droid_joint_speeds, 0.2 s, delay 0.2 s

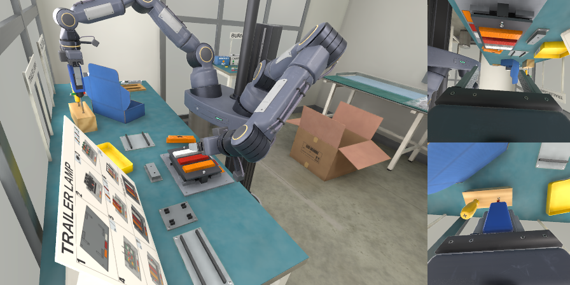R joints 14 42 3 61 -22 73 2, 581 -373 213, 0 0 -100, 15 99 0, 42. L joints 39 49 20 80 13 83 -132, 445 243 158, -26 -83 -50, 95 -31 1, 90. Torso joints 560. Base. Camera 912 661 525, -66 -56 -50, -68 72 10

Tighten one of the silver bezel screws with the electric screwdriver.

[-0.36, -0.23, -0.01, 0.59, -0.03, -0.21, 0.51, 0.71, 0.00, 0.00, 0.00, 0.00, 0.00, 0.00, 0.00, 0.18, 0.000, 0.000, 0.000, 0.00]
